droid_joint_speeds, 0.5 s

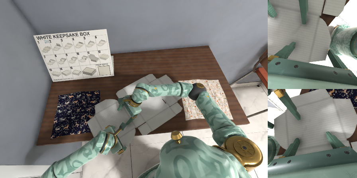R joints 91 23 -75 99 -114 80 -47, 528 42 18, -5 58 -82, 100 9 0, 89. L joints 86 47 -69 138 -140 108 -34, 428 120 21, 14 -25 -96, -99 -8 -12, 110. Torso joints 140. Base. Camera 270 90 764, 45 -21 -87, -46 -89 -2

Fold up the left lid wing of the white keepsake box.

[0.00, 0.00, 0.00, 0.00, 0.00, 0.00, 0.00, 0.19, -0.02, 0.00, -0.01, 0.00, -0.02, -0.01, 0.00, 0.00, 0.000, 0.000, 0.000, 0.000]
